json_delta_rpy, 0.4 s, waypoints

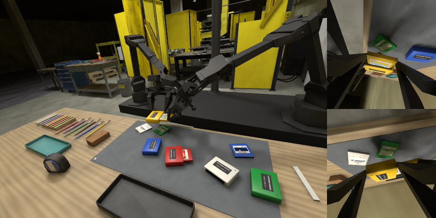R 332 -126 938, 62 13 -77, -20 98 1, 59. L 359 -45 937, 11 -64 -76, 99 17 0, 56. Camera 830 245 1232, -74 -51 -43, -51 85 -13

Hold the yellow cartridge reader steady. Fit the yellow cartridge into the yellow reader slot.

{"right": {"position": {"x": -1.4, "y": 0.2, "z": -1.0}, "rotation": {"roll": 0.0, "pitch": 0.2, "yaw": 0.3}, "grip": 0.74}, "left": {"position": {"x": 0.8, "y": -9.2, "z": -1.0}, "rotation": {"roll": -0.2, "pitch": 0.4, "yaw": -0.2}, "grip": 0.69}}
